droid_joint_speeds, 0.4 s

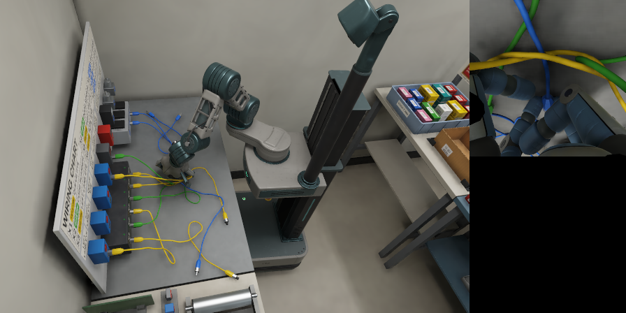R joints 35 -84 29 123 29 34 51, 486 28 830, 20 -37 -91, 93 -23 30, 33, tips 0 -31 128, -24 0 98, 0 21 155, -21 0 155. Torso joints 570. Base. Camera 414 835 1916, -15 -62 -77, -99 12 10

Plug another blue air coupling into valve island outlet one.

[0.00, 0.00, -0.08, 0.02, 0.02, 0.06, -0.04, 0.88, 0.000, 0.000, 0.000, 0.000, 0.000, 0.000, 0.000, 0.000, 0.000, 0.000, 0.000, 0.000, 0.000, 0.000, 0.000, 0.000]
